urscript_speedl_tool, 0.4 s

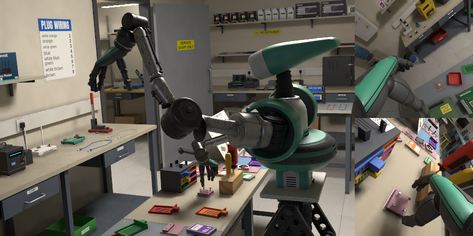R 106 688 2051, 0 100 1, 49 -1 87, 74, tips 15 2 125, 24 91 125, 6 91 125, -10 40 66, -21 39 59. L -212 138 1392, 0 100 0, 91 0 -41, 96, tips 15 12 123, 21 -106 124, 4 -106 125, -13 -107 122, -28 -104 102. Base. Camera 763, -1 18 98, 100 6 0

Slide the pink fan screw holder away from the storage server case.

speedl(in_tool([0.022, -0.001, 0.101, 0.00, 0.00, 0.02]), a=5) # right
rq_move(59) # right
set_thumb([0.000, 0.000, 0.000]) # right
set_index([0.000, 0.000, 0.000]) # right
set_middle([0.000, 0.000, 0.000]) # right
set_ring([0.000, 0.000, 0.000]) # right
set_little([0.000, 0.000, 0.000]) # right
speedl(in_tool([0.000, 0.000, 0.000, 0.00, 0.00, 0.00]), a=5) # left
rq_move(0) # left
set_thumb([0.000, 0.000, 0.000]) # left
set_index([0.000, 0.000, 0.000]) # left
set_middle([0.000, 0.000, 0.000]) # left
set_ring([0.000, 0.000, 0.000]) # left
set_little([0.000, 0.000, 0.000]) # left
set_base([0.000, 0.000, 0.000])
